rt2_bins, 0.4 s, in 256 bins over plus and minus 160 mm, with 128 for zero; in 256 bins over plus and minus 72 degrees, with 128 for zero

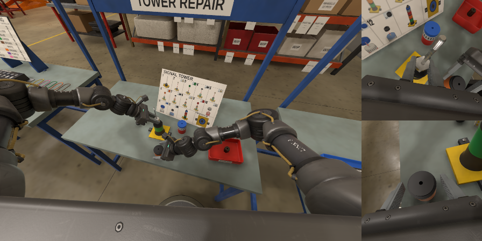R 409 141 37, 17 75 -64, 98 -21 1, 80. L 552 160 131, 20 -65 -73, -95 -30 0, 25. Base. Camera 124 3 666, 63 3 -78, 5 -100 0

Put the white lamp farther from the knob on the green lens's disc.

0 128 128 128 128 128 128 69 128 128 119 128 128 128 253 128 128 128
